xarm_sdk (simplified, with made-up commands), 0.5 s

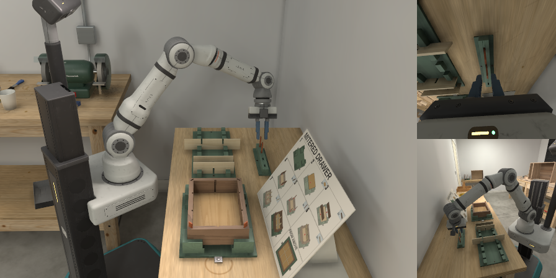R 554 -281 938, -25 -32 -91, 79 -61 0, 20. Camera -509 -1266 1717, 55 68 -48, 78 -62 1
arm.set_servo_cartesian([554.4, -280.8, 938.4, -179.7, 23.9, 52.8])
arm.set_gripper_position(158)

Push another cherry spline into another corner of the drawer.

arm.set_servo_cartesian([548.4, -289.1, 917.1, -179.8, 24.1, 52.7])
arm.set_gripper_position(123)
